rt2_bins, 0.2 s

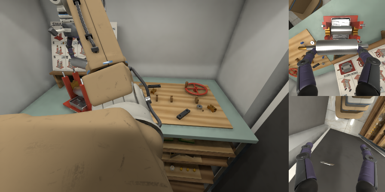R 346 -215 298, 0 0 -100, 0 100 0, 126, tips 0 -74 146, 0 74 147. L -149 713 269, 1 -1 -100, -77 63 -1, 107, tips 0 62 147, 0 -62 149. Base. Head 80 36. Camera 44 91 479, 14 79 -59, 99 -17 0

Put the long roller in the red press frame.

0 127 128 128 128 128 128 0 128 128 128 128 128 128 106 123 107 130 127 125 68 128 128 128 128 128 128 128 128 128 128 128
